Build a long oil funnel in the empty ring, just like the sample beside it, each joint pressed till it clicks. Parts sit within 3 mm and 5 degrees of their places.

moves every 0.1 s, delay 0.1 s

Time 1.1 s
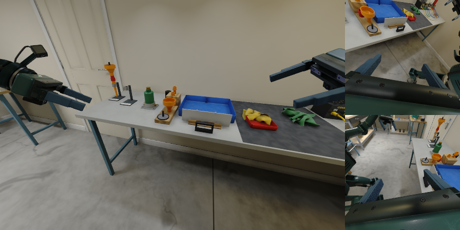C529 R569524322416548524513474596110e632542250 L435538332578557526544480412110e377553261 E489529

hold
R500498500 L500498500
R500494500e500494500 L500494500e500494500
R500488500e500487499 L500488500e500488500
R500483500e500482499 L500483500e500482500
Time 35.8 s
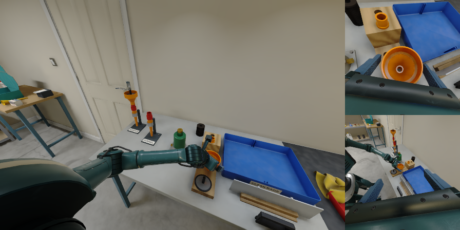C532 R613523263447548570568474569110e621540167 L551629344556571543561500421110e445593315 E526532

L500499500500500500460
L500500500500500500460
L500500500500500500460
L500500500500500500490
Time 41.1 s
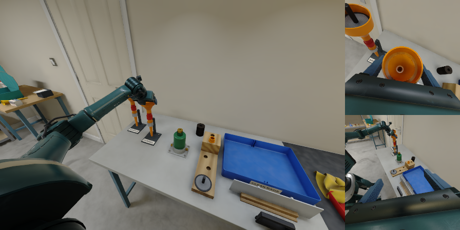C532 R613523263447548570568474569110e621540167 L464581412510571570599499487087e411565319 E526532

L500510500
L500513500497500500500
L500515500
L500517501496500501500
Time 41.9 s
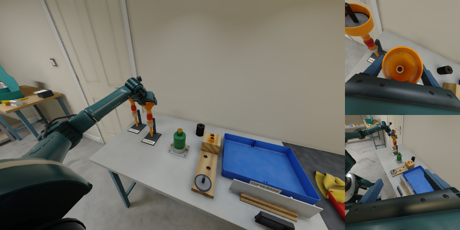C532 R613523263447548570568474569110e621540168 L464582412510571570599499487087e412565320 E526532

hold
L500511501497500500500
L500506500498500500500
L500501500499500500500
L500498500
L500497500500500500500
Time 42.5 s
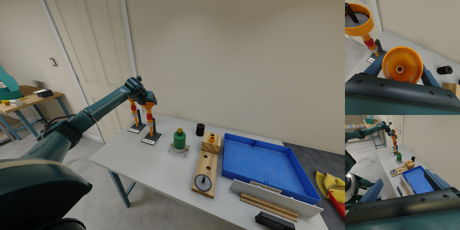C532 R613523263447548570568474569110e621540167 L464582411510571570599499487087e412565319 E526532

L501496500
hold
hold
L500500500
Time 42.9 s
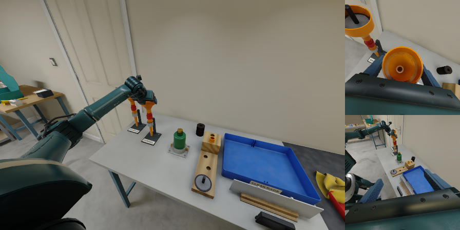C532 R613523263447548570568474569110e621540167 L464581411510571570599499487087e412565319 E526532

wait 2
L500502500
L500504500
hold
L500501500
hold
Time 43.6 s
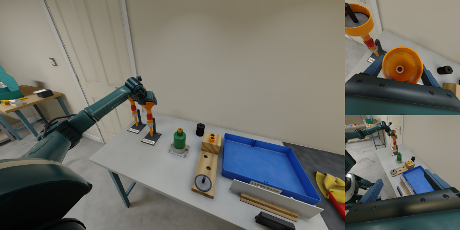C532 R613523263447548570568474569110e621540167 L464582411510571570599499487087e412565319 E526532

hold
L500501500500500500517
hold
hold
hold
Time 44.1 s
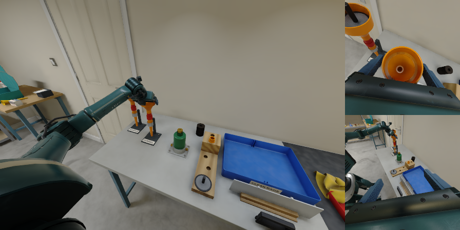C532 R613523263447548570568474569110e621540167 L464582411510571570599499487104e411565319 E526532

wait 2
L500493500
L500485500e501490504
L501472499e503489505
L502465497e506488507
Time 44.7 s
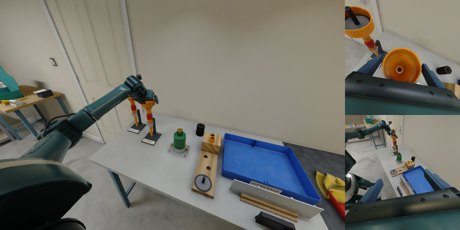C532 R613523263447548570568474569110e621540167 L464578411509571570599500487104e412562320 E526532

L509468488
L516478477
L524493466
L529505460
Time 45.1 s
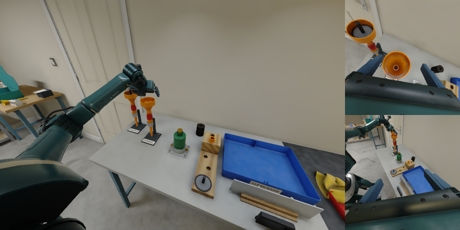C532 R613523263447548570568474569110e621540167 L469566404510571570599499487104e413560321 E526532

L532515457
L532519458499500499500
L531523458
L531525459
